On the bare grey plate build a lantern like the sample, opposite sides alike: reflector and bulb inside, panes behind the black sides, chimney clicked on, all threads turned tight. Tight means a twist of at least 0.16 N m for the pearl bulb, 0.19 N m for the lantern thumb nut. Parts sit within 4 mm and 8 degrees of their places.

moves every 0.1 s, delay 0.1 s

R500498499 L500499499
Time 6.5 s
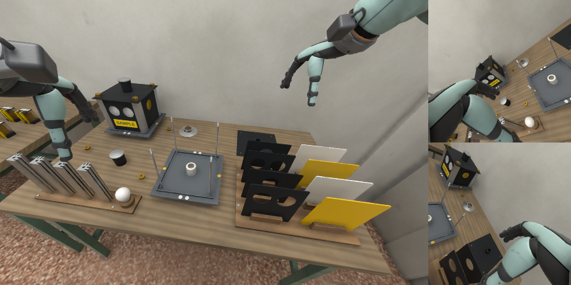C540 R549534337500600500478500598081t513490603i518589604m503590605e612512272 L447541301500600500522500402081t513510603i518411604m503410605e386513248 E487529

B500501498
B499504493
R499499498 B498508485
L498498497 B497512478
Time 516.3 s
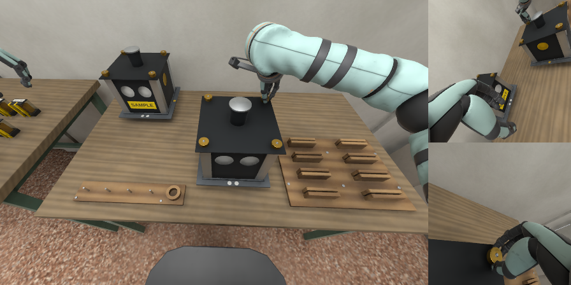C553 R540577352501600500569500572011t505528603i518553605m503550603e588541296 L397546320500600500440500420034t513484604i518437605m503437605e371518232 E502542

hold
Ri499483493m500498499
hold
Rt516524489m500498499
Rt513519493i499487495
Rt505507499i500495499m500499500
R498497501t500499500i500501500m500501500
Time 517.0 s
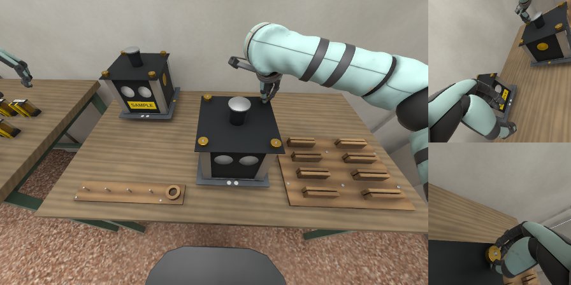C553 R540577352501600500570500571011t507528603i519553605m503548603e587540297 L397546320500600500440500420034t513484604i518437605m503437605e371518233 E502542

Rt500499500i500501500
Rt502499500i500502500m500502500
Rt503498500i500502500m500502500
Rt504494500i500506500m500506500
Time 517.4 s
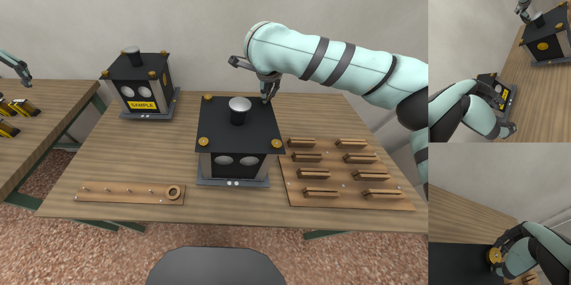C553 R540577352501600500570500571016t504525604i519555605m503551604e587540296 L397546320500600500440500420034t513484604i518437605m503437605e371518233 E502542

R500496499t507490500i500508500m501512501e499496500
R500493499t508490500i499506500m501513501e498492500
R501485499t505495501i499502500m500507501
R503476497t502499501i499500500
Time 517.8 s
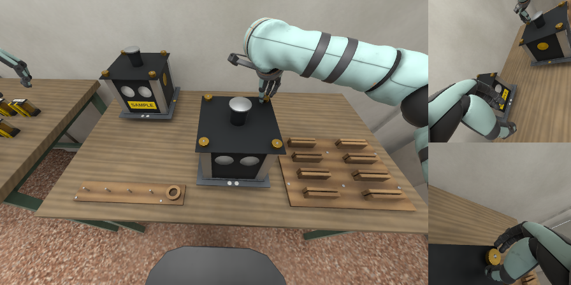C553 R540575352501600500570500571035t512515604i518563605m504563605e587538296 L397546320500600500440500420034t513484604i518437605m503437605e372518232 E502542

R510472493
R519473488500499501500
R532478481500498500500t500501500e530483480
R542483475500498500500e538485473
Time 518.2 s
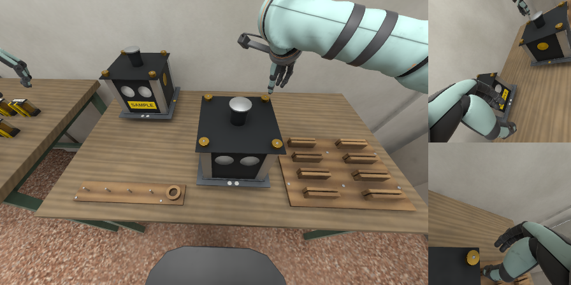C553 R546564348500600500569500572035t512515605i518562605m503563605e591531293 L397546320500600500440500420034t513484604i518437605m503437605e372518232 E502542

R546485473500498500500e540491469
R546485473499497500500e539498467
R546485473499497500500
R545486473499498500500
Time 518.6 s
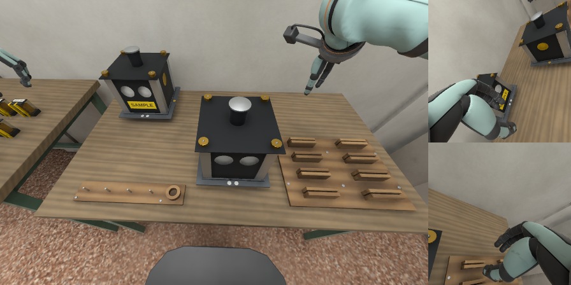C553 R564558337500600500566500575034t513516605i518562605m503563605e608526279 L397545320500600500440500420034t513484604i518437605m503437605e371518232 E502542

R544486474500498500500
R542487475500498500500
R533490480
R522493487499499499500
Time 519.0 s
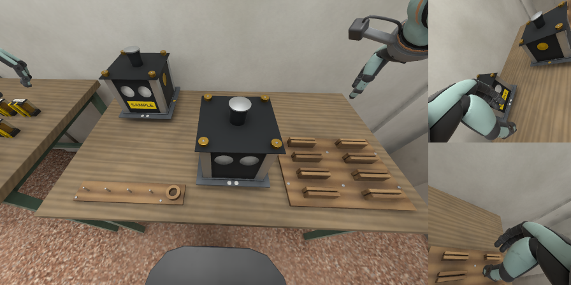C553 R583553326499600501564500577034t513516605i518562605m503563605e622525261 L397545320500600500440500420034t513484604i518437605m503437605e371518233 E502542

R511496494
hold
hold
hold
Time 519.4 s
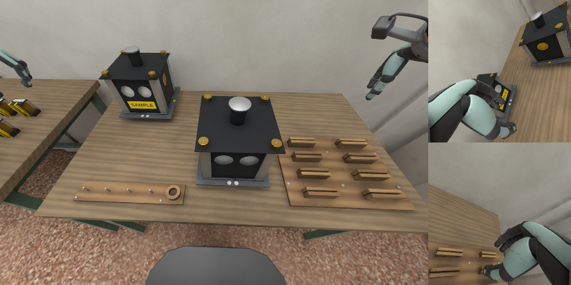C553 R587552324500600500564500577034t513516605i518562605m503563605e624525255 L397546320500600500440500420034t513484604i518437605m503437605e371518233 E502542

hold
hold
hold
hold
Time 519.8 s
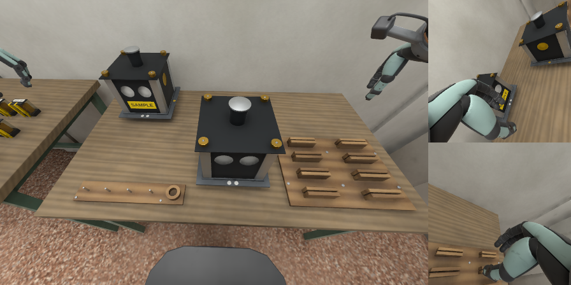C553 R587552324500600500564500577034t513516605i518562605m503563605e624525255 L397545320500600500440500420034t513484604i518437605m503437605e371518233 E502542

hold
hold
hold
hold
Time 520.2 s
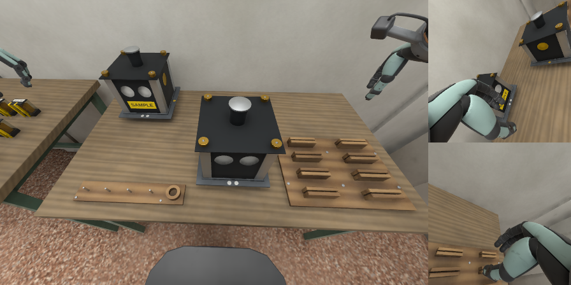C553 R587552324500600500564500577034t513516605i518562605m503563605e624525255 L397546320500600500440500420034t513484604i518437605m503437605e371518233 E502542

hold
hold
hold
hold
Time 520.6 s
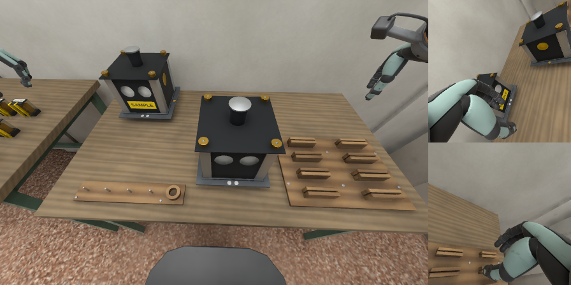C553 R587552324500600500564500577034t513516605i518562605m503563605e624525255 L397546320500600500440500420034t513484604i518437605m503437605e371518233 E502542

done
